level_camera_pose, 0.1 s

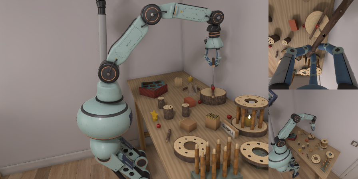R 427 321 1125, 0 100 0, 94 0 -33, 25, tips 0 -14 146, 20 12 146, -20 12 147. Base. Camera 584, -4 35 93, 99 12 0
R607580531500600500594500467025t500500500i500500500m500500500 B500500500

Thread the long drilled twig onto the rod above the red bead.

R607583531500600501594500467010t500517490i495488496m505488496
